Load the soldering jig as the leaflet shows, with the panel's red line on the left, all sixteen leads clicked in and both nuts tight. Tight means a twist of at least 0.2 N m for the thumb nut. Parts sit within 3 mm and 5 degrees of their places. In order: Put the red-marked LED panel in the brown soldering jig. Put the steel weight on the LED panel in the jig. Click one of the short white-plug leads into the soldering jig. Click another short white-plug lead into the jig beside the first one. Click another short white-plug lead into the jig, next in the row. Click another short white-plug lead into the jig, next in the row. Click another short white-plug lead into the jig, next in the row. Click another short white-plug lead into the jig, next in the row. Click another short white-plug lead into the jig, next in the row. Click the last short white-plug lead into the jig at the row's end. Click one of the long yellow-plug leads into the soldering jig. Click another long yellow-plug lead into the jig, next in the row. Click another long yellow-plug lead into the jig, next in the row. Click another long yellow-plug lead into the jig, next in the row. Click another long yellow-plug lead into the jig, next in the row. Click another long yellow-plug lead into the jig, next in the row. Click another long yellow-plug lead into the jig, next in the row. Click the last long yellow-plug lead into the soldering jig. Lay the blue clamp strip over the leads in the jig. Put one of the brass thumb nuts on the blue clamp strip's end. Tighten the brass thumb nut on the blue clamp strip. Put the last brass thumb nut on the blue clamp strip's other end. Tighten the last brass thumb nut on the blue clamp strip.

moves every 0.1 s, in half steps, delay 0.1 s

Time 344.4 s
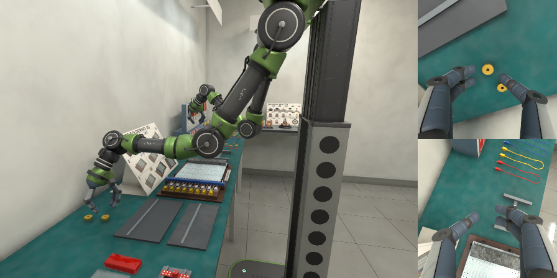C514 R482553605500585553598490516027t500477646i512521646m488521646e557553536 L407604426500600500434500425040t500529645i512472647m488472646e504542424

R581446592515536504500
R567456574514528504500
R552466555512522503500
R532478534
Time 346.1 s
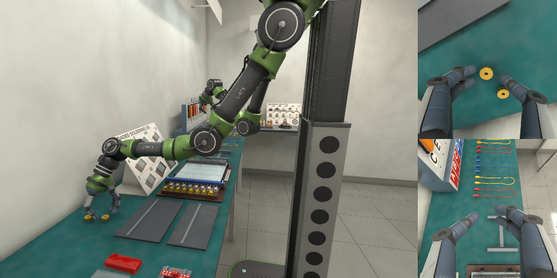C514 R499542626513578561599493488027t500477646i512521646m488521646e556552542 L406611425501600500434500425040t500529645i512472647m488472646e502540424

Lt500496500i500504500m500503500
Lt500488500i500512500m500511500
L502500499i500512500
Lt500499500i500501500m500501500
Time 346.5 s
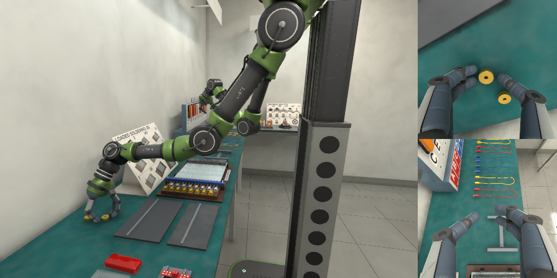C514 R499541626513578561599493488027t500477646i512521646m488521646e556552542 L406614425500600500434500425032t500525645i512476647m488475646e501540424

Lt500495498i500504498m500503499
Lt500491497i500506498m500506498
Lt500489497i500509498m500509498
Lt500491497
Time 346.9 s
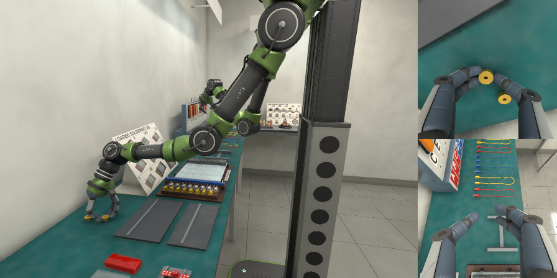C514 R499542626513578561599493488027t500477646i512521646m488521646e556552542 L406614425500600500434500425020t500518645i512482646m488480646e501540424

hold
L502490499t500493498i500506498
L501482498t500495498i500505498m500506498
L501466498
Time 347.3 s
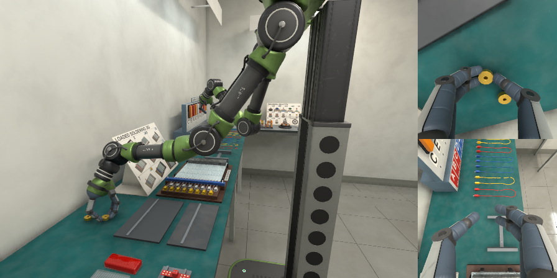C514 R499542626513578561599493488027t500477646i512521646m488521646e556552542 L406614425500600500434500425018t500517645i512483646m488481646e501540424

L502454501
L504436501i500504499
L513424506500502500500
L540422521500516500500
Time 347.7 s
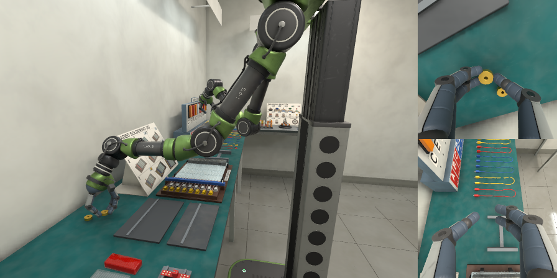C514 R499541626513578561599493488027t500477646i512521646m488521646e556552542 L406608425500600500434500425019t500518645i512483646m488481646e503541424

L577432539500532500500
L615454558500548500500t500493498i500505498
L641474571500556500500t500492498i500506498m500507498
L653490578500562500500t500491497i500507498m500508498
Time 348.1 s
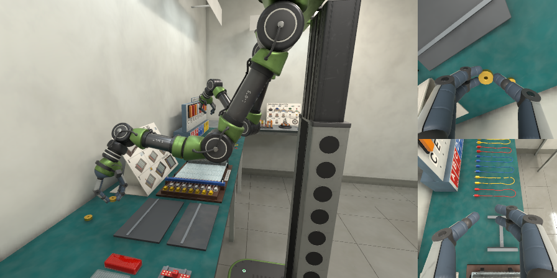C514 R499542626513578561599493488027t500477646i512521646m488521646e556552542 L416597431500600500425500434019t500518644i512483646m488481646e514547424

L658498582501564498500
L658500582501564498500
L658500582501564498500
L658500582502564499500
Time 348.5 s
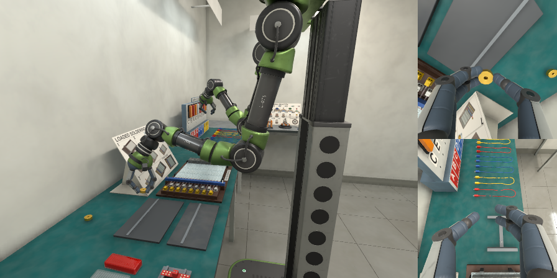C514 R499541626513578561599493488027t500477646i512521646m488521646e556552542 L440595444500600499407499464018t500517645i512483646m488481646e537554421

L659500580502564499500
L659500580502564499500
L658500582501564498500
L658500582501564498500
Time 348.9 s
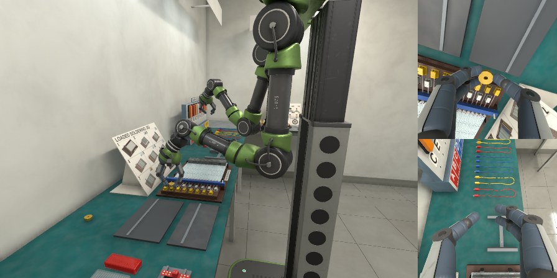C514 R499542626513578561599493488027t500477646i512521646m488521646e555552542 L466595457499600499400499499018t500517645i512483646m488481646e556555413

L658502582502566499500
L658502582502564499500
L657502579502564499500
L644502574502560499500
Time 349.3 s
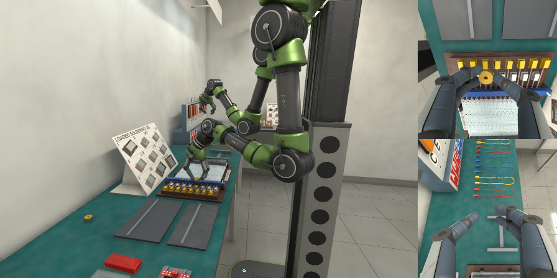C514 R499542626513578561599493488027t500477646i512521646m488521646e555552542 L491595471499600499406499534018t500517645i512483646m488481646e565553401

L628506563501554496500
L597514549501540496500
L569522535501526496500
L540520519502514499500
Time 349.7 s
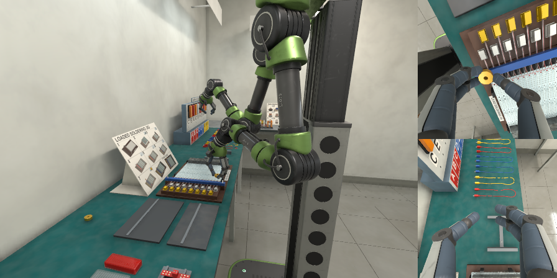C514 R499541626513578561599493488027t500477646i512521646m488521646e555552542 L512596482499600499421500561018t500517645i512483646m488481646e562552393

L520512510
Lt500495499i500505499m500506498
L504502499501500498500
hold
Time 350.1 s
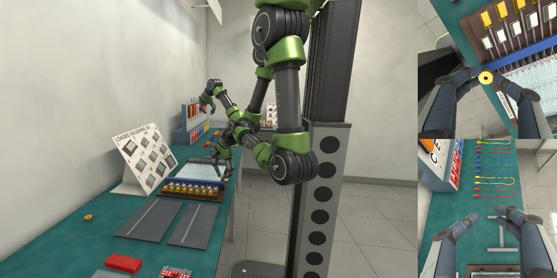C514 R499542626513578561599493488027t500477646i512521646m488521646e555552542 L517598484500600500425500566018t500518645i512483646m488481646e560552392

Lt500494498i500504498
L501502498
L499506498
L499510498
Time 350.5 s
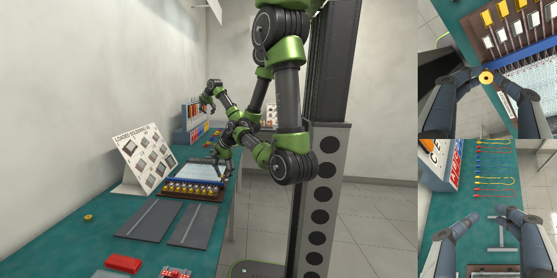C514 R499542626513578561599493488027t500477646i512521646m488521646e555552542 L517599484500600500425500566019t500518645i512483646m488481646e560552392

L501512498
L501512498
L501512498
L501514498
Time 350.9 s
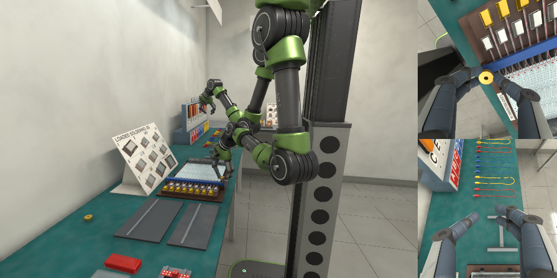C514 R499542626513578561599493488027t500477646i512521646m488521646e555552542 L517601484500600500425500566019t500518645i512483646m488481646e561552392

L502514499
L502512499
hold
L502498499t500492497i500505498m500506498
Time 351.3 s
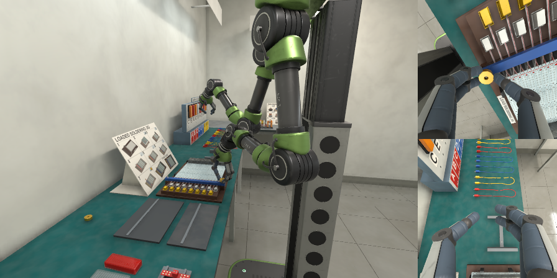C514 R499542626513578561599493488027t500477646i512521646m488521646e555552542 L517603484500600500425500566018t500518645i512483646m488482646e561552392

Li500506499
hold
Li500505499
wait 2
Lt500493498i500504499m500505499
Lt500497499i500502499m500502499
Lt500501500i500499500m500499500
Lt500502500i500498500m500498500
Lt500503500i500497500m500497500
Lt500504500i500495500m500496500
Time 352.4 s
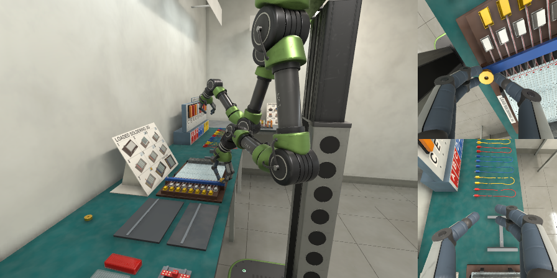C514 R499541626513578561599493488027t500477646i512521646m488521646e555552542 L517603484500600500425500566021t500520645i512482646m488481646e561552392

Lt500512500i500486500m500489500
Lt500518500i500480500m500483500
Lt500524500i500477501m500476501
Lt500526500i500476500m500472500
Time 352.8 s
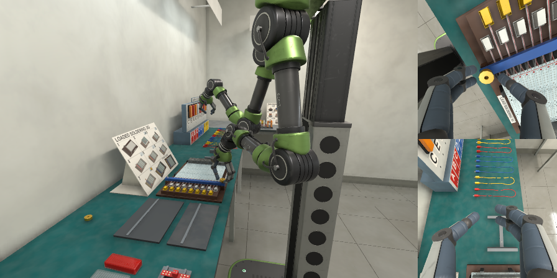C514 R499542626513578561599493488027t500477646i512521646m488521646e555552542 L517603484500600500425500566044t500531645i512470646m488471646e561552392

Lt500527500i500472500m500472500
Lt500528500i500471500m500475500
Lt500518500i500480500
Lm500493500
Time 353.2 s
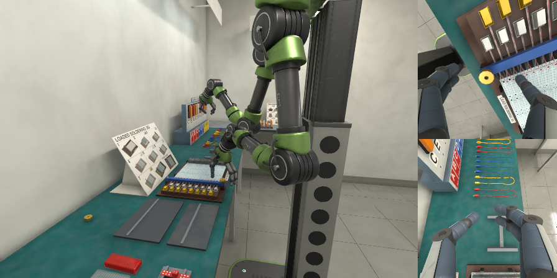C514 R499542626513578561599493488027t500477646i512521646m488521646e555552542 L517603484500600500425500566111t500565646i512437648m488437647e561552392

Lt500503499i500497499m500495499
L520502489
L554504469
L585504454t500501500
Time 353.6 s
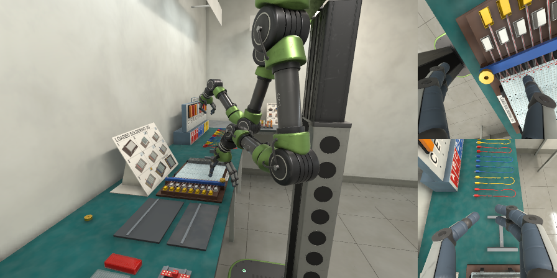C514 R499542626513578561599493488027t500477646i512521646m488521646e555552542 L517603484500600500425500566126t500574645i512427647m488427647e561552391

L598504450m500499500
L587502455
L561502458
L535500462
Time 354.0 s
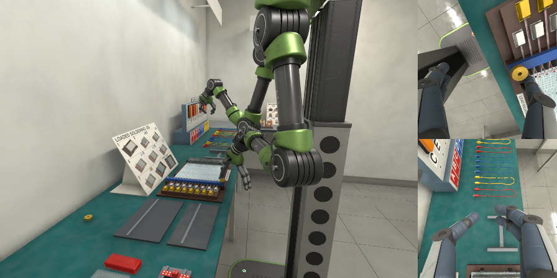C514 R499541626513578561599493488027t500477646i512521646m488521646e555552542 L531603477500600500425500566126t500576645i512426646m488426646e557548380

L515500459t500496502
L501500457t500495502
L487502455t500495502
L473502460t500496502
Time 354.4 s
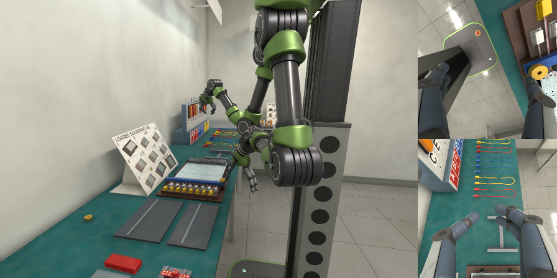C514 R499542626513578561599493488027t500477646i512521646m488521646e555552542 L536603473501600501427500568126t500576645i512426646m488426646e555545373

L462504465
L459502489t500502499
L463500507t500504498
L470498519t500505498
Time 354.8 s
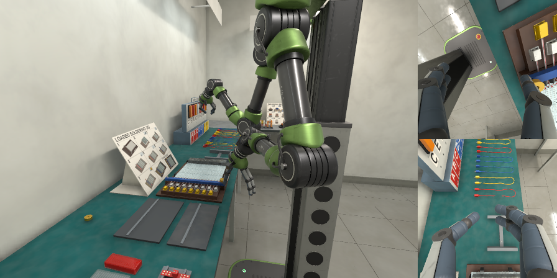C514 R499541625513578561599493488027t500477646i512521646m488521646e555552542 L532604467501600500425500566126t500570648i512426646m488426646e560543370

L480498530t500506497
L491498535t500508497
L500498539
L514496541t500508497
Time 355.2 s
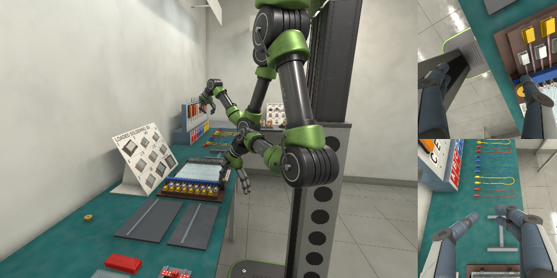C514 R499541625513578561599493488027t500477646i512521646m488521646e555552542 L527604469500600499424501565126t500571647i512426646m488426646e562546375

L526496536t500504498
L536498522t500501500
L537500508t500498501
L535500493t500496502
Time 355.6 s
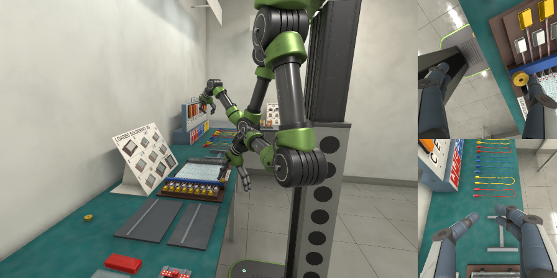C514 R499542626513578561599493488027t500477646i512521646m488521646e555552542 L529603475500600500424500565126t500581643i512426646m488426646e558547379

L532502482t500495502
L524502471t500493503
L516502463t500491504
L503500457t500489505
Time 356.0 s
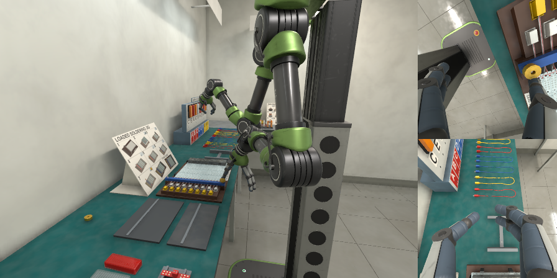C514 R499542626513578561599493488027t500477646i512521646m488521646e555552542 L535603475500600501425500566126t500583642i512426646m488426646e555547376

L490502454t500489505
L474504458t500492503
L462506465t500495502
L460502487t500501499
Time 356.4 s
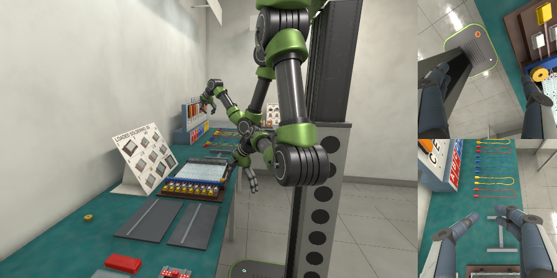C514 R500541626513578561599493488027t500477646i512521646m488521646e555552542 L535603469500600501427500568126t500570647i512426646m488426646e557544370

L465498505t500505498
L473498517t500507497
L480498528t500508497
L489498534t500508497
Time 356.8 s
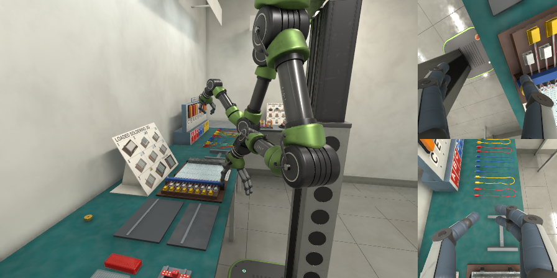C514 R499541625513578561599493488027t500477646i512521646m488521646e555552542 L529604467501600500425501566126t500569647i512426646m488426646e562544372

L500498539t500509497
L514498541t500508497
L528496536
L536498520
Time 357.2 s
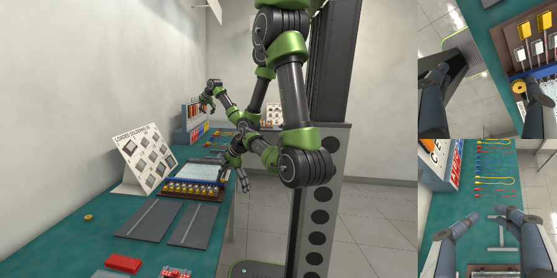C514 R498541625513578561599493488027t500477646i512521646m488521646e555552542 L527604473501600500424500564126t500579644i512426646m488426646e561547378

L538500506t500498501
L536500491t500497501
L530502479t500495502
L524502471t500493503
